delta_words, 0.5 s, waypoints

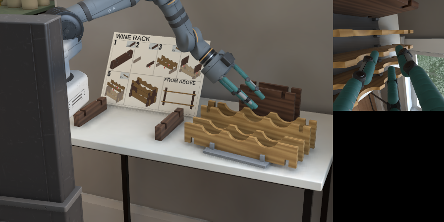R 279 632 1698, 72 66 -22, 69 -65 31, 40. Base. Camera 786, -1 36 93, 100 1 0

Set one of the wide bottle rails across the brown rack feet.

R right 47 down 11 near 25 cw 15 tipright 1 B500500500
